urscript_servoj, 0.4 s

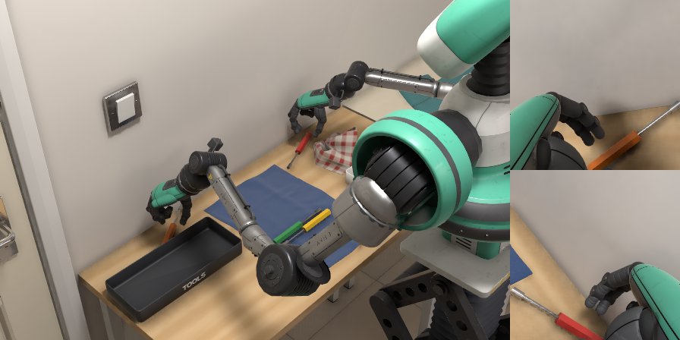R joints 38 33 -41 79 43 -48 5, 600 -179 70, 8 4 -100, 92 38 9, 35, tips 15 22 124, 24 71 126, 6 72 125, -10 40 66, -22 39 59. L joints 28 25 -22 84 5 -74 49, 582 292 69, 1 -1 -100, -87 -50 0, 32, tips 15 -24 124, 23 -70 125, 6 -71 125, -10 -40 66, -21 -39 59. Torso joints 325. Base. Camera -501 1024 1227, 58 -53 -62, -69 -72 -3
servoj([0.6674, 0.5838, -0.7218, 1.3844, 0.7560, -0.8444, 0.0809]) # right
rq_move(163) # right
set_thumb([0.015, 0.022, 0.124]) # right
set_index([0.024, 0.071, 0.126]) # right
set_middle([0.006, 0.072, 0.125]) # right
set_ring([-0.010, 0.040, 0.066]) # right
set_little([-0.022, 0.039, 0.059]) # right
servoj([0.4917, 0.4418, -0.3832, 1.4639, 0.0811, -1.2840, 0.8534]) # left
rq_move(171) # left
set_thumb([0.015, -0.024, 0.124]) # left
set_index([0.023, -0.070, 0.125]) # left
set_middle([0.006, -0.071, 0.125]) # left
set_ring([-0.010, -0.040, 0.066]) # left
set_little([-0.021, -0.039, 0.059]) # left
set_torso([0.325])
set_base([0.000, 0.000, 0.0000])

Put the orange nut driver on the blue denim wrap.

set_index([0.024, 0.071, 0.125]) # right
set_ring([-0.010, 0.040, 0.065]) # right
set_little([-0.021, 0.040, 0.059]) # right
servoj([0.5198, 0.4106, -0.3922, 1.4214, 0.0344, -1.3088, 0.9007]) # left
rq_move(166) # left
set_thumb([0.015, -0.022, 0.124]) # left
set_index([0.024, -0.071, 0.125]) # left
set_ring([-0.010, -0.040, 0.067]) # left
set_little([-0.021, -0.039, 0.060]) # left
set_base([0.000, 0.000, 0.0001])
